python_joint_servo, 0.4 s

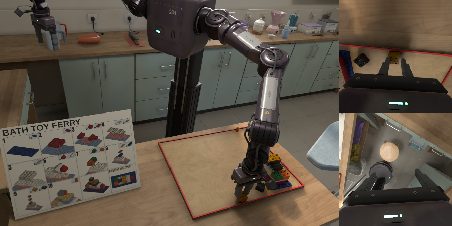R joints -33 140 25 90 -68 40 124, 513 -369 361, 0 0 -100, 0 -100 0, 110. L joints 56 73 -82 59 -64 4 -47, 403 603 46, -1 0 -100, 84 -54 0, 31. Torso joints 849. Base. Camera 1053 686 779, -68 -46 -57, -60 79 8
right.servo_j([-0.582, 2.446, 0.433, 1.579, -1.195, 0.694, 2.165])
right.gripper.move(0.110)
left.servo_j([0.978, 1.276, -1.423, 1.025, -1.125, 0.071, -0.815])
left.gripper.move(0.031)
torso.move(0.849)
base.move(0.000, 0.000, 0.000)

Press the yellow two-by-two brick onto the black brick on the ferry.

left.servo_j([0.986, 1.299, -1.415, 1.048, -1.140, 0.069, -0.815])
